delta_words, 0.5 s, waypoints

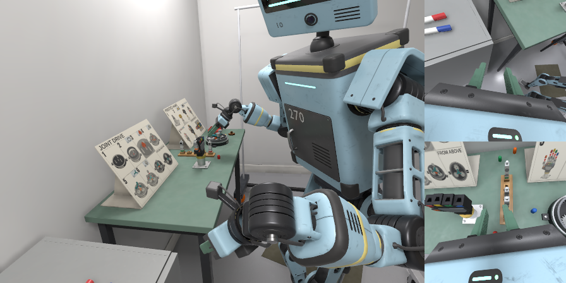R -41 407 1315, -71 71 3, 2 -2 100, 32. L -22 381 430, -47 71 53, 75 0 66, 41. Base. Camera 1354, -2 33 94, 100 7 0

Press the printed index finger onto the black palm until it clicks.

R right 10 down 20 away 25 tipnear 2 cw 12 tipleft 5 L down 1 tipaway 0
